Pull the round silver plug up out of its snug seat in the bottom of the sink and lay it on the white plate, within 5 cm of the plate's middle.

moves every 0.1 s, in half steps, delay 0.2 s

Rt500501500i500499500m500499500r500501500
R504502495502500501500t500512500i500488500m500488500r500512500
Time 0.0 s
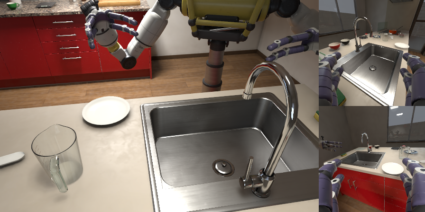C537 R447598530552514415414508449202t529383735i529616735m471616735r471384735e443687649 L639601452424525440438499578202t529617735i529383734m471383734r471617734e787649550

R513504488506502502500
R529508475512504507500t500510500i500489500m500489500r500511500
R546512457522508510500t500506499i500490499m500490499r500510499
R561516442527510512500t500505500i500489500m500489500r500511500
R574522429530510516500t500506500i500489500m500489500r500511500e426428470
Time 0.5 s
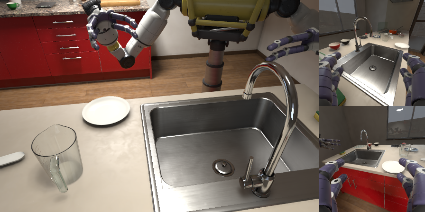C537 R451600526550521416413508451181t529396735i529603735m471603735r471397735e440685649 L639601452424525440438499578202t529617735i529383734m471383734r471617734e787649550

R576524428530510516500t500507500i500488500m500488500r500511500e428422452
R574524429529508515500t500508500i500489500m500489500r500511500e436420437
R570524432525508512500t500508500i500489500m500489500r500511500e451424426
R570524432524508511500t500509500i500488500m500489500r500511500e467434413
R570526432522506510500t500509500i500488500m500488500r500511500e485444398
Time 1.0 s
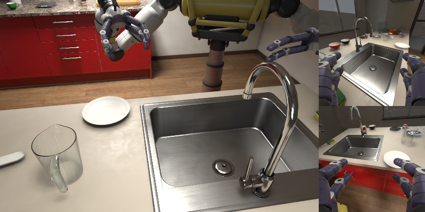C537 R469607509537549421408509462152t529407735i529585735m471585735r471415735e423667639 L639601452424525440438500578202t529617735i529383734m471383734r471617734e786649549

R573524431520504510500t500509500i500488500m500488500r500511500e502454387
R574526428520504510500t500509500i500488500m500488500r500512500e516460378
R580530423520506510500t500510500i500488500m500488500r500512500e534466372
R582530424519506507500t500510500i500488500m500488500r500512500
R582530424517504506500t500510500i500488500m500488500r500512500e531452396
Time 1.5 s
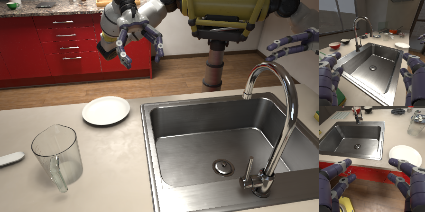C537 R487615491526568432405506470120t529422735i529567735m471567735r471432735e419651611 L639601452424526440438500578202t529617735i529383734m471383734r471617734e786649549

R583532422514504508500t500511500i500488500m500488500r500512500e519434409
R580532423514504508500t500511500i500488500m500488500r500512500e521434416
R581530426511502504500t500512500i500488500m500488500r500512500e543456416
R580532423509502504500t500512500i500488500m500488500r500512500
R580534425509502504500t500512500i500487500m500487500r500513500
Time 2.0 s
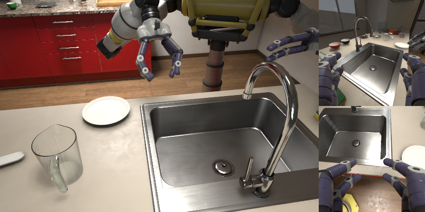C537 R508624471517580442403503476085t529439735i529549735m471550735r471449735e428637583 L639601452424526440438500578202t529617735i529383734m471383734r471617734e786649549

R580532423507502503500t500512500i500488500m500488500r500513500
R581532426506502502500t500512500i500494500m500494500r500506500e575494432
R581534426504502501500t500512500i500495500m500494500r500506500e580498436
R581534426501502503500t500512500i500497500e578496442
R579534427501502503500t500504499i500492498m500492498r500508498e575496449
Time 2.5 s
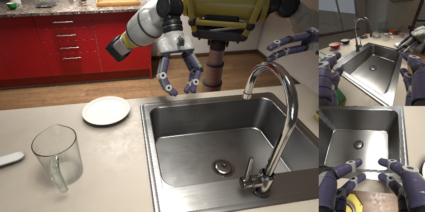C537 R528633452513586451402502478050t529458735i529534735m471534735r471466735e446631561 L639601452424525440438500578202t529617735i529383734m471383734r471617734e786649549

R579534427499502502500t500503500i500499500m500499500r500502500
R578540425t500505499i500493498m500493498r500507498
R572544427497500501500t500513496i500485495m500485495r500516495
R570548428498500499500t500501500i500501500m500501500r500499500e572502467
R569550430498500499500t500498501i500507502m500507502r500493502e573506472
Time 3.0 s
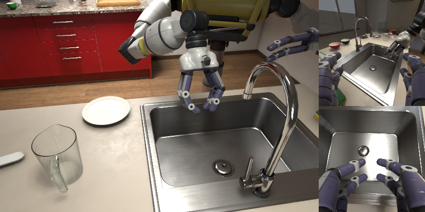C537 R548643433510588454402501480033t529469734i529527734m471527734r471473734e467628547 L639601452424525440438500578202t529617735i529383734m471383734r471617734e787649549

R565560429e574508474
R559562428496502500500t500499501
R553568432
R546572436
R532574444
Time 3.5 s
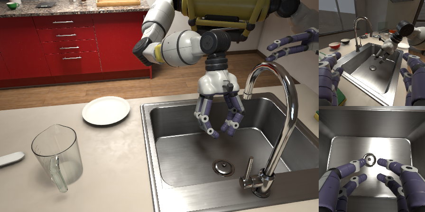C537 R564658415509590457402500481035t529469734i529530734m471530734r471470734e487626538 L639601452424525440438500578202t529617735i529383734m471383734r471617734e787649549

R521568457
R511552470e522526504
R506534483
R503518493
hold
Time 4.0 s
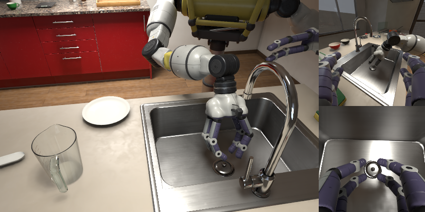C537 R570674403509589456402500481036t529469735i529530734m471530734r471469734e500627536 L639601452424525440438499578202t529617735i529383734m471383734r471617734e787649550

hold
R501500498
hold
R501504496
R502510490
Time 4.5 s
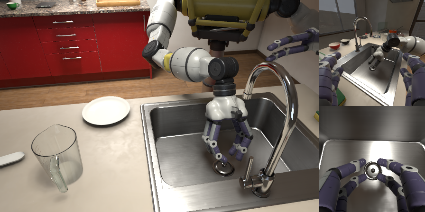C537 R570676403509589455402500481036t529469735i529530734m471530734r471469734e500629537 L639601452424525440438499578202t529617735i529383734m471383734r471617734e787649550

R501522481
R499530474
R500530477
R501524485t500504500i500497500m500497500r500503500
R500520494t500505500i500495500m500495500r500505500
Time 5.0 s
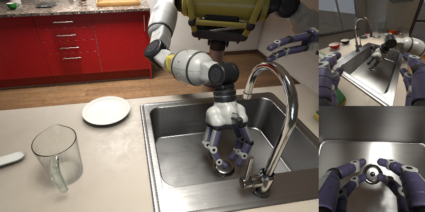C537 R571681399509589455402500481036t529469735i529530734m471530734r471469734e503628536 L639601452424525440438499578202t529617735i529383734m471383734r471617734e787649550

R499516497t500505500
R499512497t500505500i500495500m500495500r500505500
R501504498500500500500t500505500i500495500m500495500r500505500
Rt500505500i500495500m500495500r500505500
R500498500t500505500i500495500m500495500r500505500
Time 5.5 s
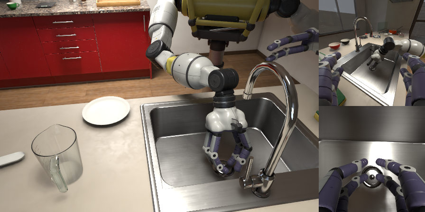C537 R570685397509589455402500481023t529476735i529525734m471525734r471475734e505629536 L639601452424525440438499578202t529617735i529383734m471383734r471617734e787649550

Rt500505500i500495500m500499500r500505500
Rt500505500i500495500r500500499
R500502500t500505500i500495500r500499499
Rt500505500i500495500
Rt500505500i500495500
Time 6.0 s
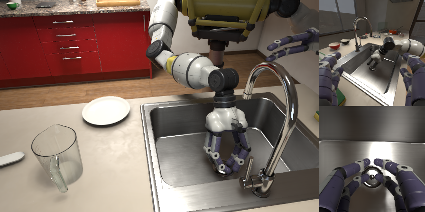C537 R571685397509589455402500481008t529484735i529517734m471523735r471478735e505629536 L639601452424525440438499578202t529617735i529383734m471383734r471617734e787649550

Rt500505500i500495500
Rt500503500i500495500
Rt500504498i500494497m500492497r500506498
Rt500502498i500497498m500495498r500504499
R500496500t500503499i500496498m500494499r500505499
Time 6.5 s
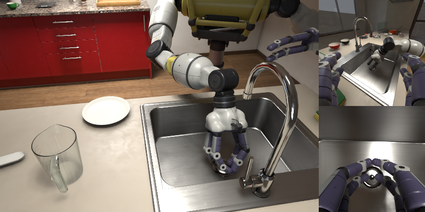C537 R571685397509589455402500481000t529490735i529512735m471522735r471477734e505629536 L639601452424525440438499578202t529617735i529383734m471383734r471617734e787649550

R500492500t500503499m500495499
R500488500
R500484500
R500480500
R500478500t500502499
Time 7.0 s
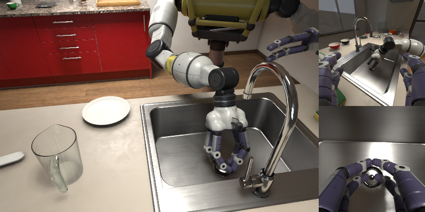C537 R571683397509589455402500481000t529490734i529512735m471520735r471478735e505628536 L639601452424525440438499578202t529617735i529383734m471383734r471617734e787649550

R500474500
R500472500
R500468500
R500470500t500502499e503490497
R500476500i500497499
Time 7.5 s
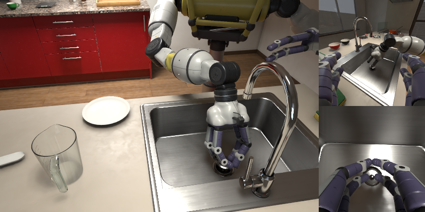C537 R571677397509589455402500481000t529490734i529512735m471520735r471478735e504625535 L639601452424525440438499579202t529617735i529383734m471383734r471617734e787649550

R502484501
R500490500
hold
hold
hold
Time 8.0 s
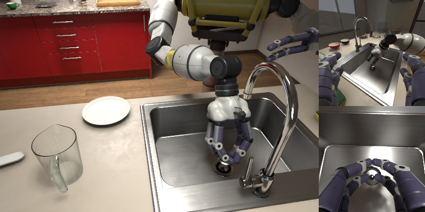C537 R571672397509589455402500481000t529490734i529512735m471520735r471478735e504623534 L639601452424525440438499578202t529617735i529383734m471383734r471617734e787649550

R493494502
R483486504500502500500
R466472511500504500500
R451460516500506500500
R434444522502508501500t500501499
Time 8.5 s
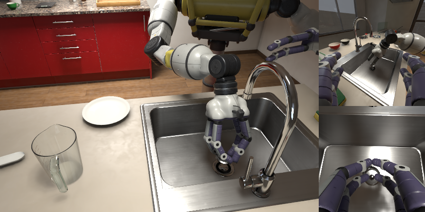C537 R568670398509589455402500482000t529490734i529512735m471520735r471478735e503623534 L639601452424525440438499579202t529617735i529383734m471383734r471617734e787649550

R424438525503510499500e448488506
R418432525503512499500
R418434525504512500500t500502499
R416430524504510501500
R417432527504510501500e452474509
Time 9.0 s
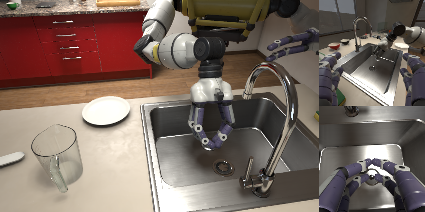C537 R550655404505588453400500490000t529489734i529512735m471520735r471478735e489622537 L639601452424525440438499579202t529617735i529383734m471383734r471617734e787649550

R415436528504510501500e453476510
R413438527504512500500e455476511
R410442528504512501500
R408446529504512501500
R405452530504512501500
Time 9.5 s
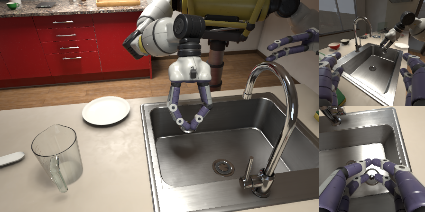C537 R528638410501589454400501500000t529489734i529512735m471520735r471478735e475616540 L639601452424525440438499579202t529617735i529383734m471383734r471617734e787649550

R401458531504512500500e449484521
R398464532504512501500e450490524
R397474534504512501500e450492526
R398480532502514501500e449492528
R397488534502514501500e435480537
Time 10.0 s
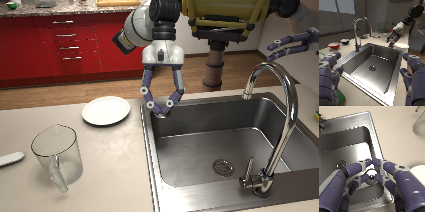C537 R503628419496589455400501510000t529489734i529512735m471520735r471478735e460613545 L639601452424525440438499579202t529617735i529383734m471383734r471617734e787649550

R396496533502512501500e428474543
R393500534504512501500
R397506536503510499500
R397510536503510499500
R397514534502512501500
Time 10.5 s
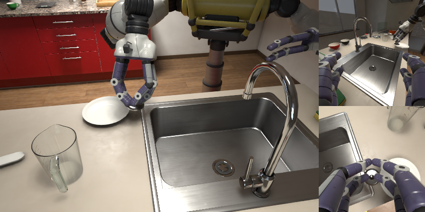C537 R476626427491590457402500521000t529489734i529512735m471520735r471478735e443609556 L639601452424525440438499579202t529617735i529383734m471383734r471617734e787649550

R400516533502512501500e460508538
R412520529502510501500
R426520526502510501500
R449514517502508501500
R470508510
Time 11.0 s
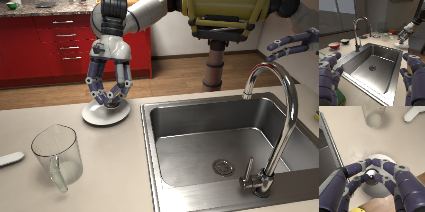C537 R451630436488590458404501530000t529489734i529512735m471520735r471478735e431612568 L639601452424525440438499579202t529617735i529383734m471383734r471617734e787649550

R488506504501502503500
hold
hold
hold
hold
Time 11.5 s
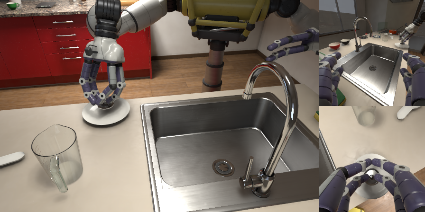C537 R445632437486590459405500532000t529489734i529512735m471520735r471478735e427613571 L639601452424525440438499578202t529617735i529383734m471383734r471617734e787649550

R500508500
R500518500
R500530500
R501538498
R503534499
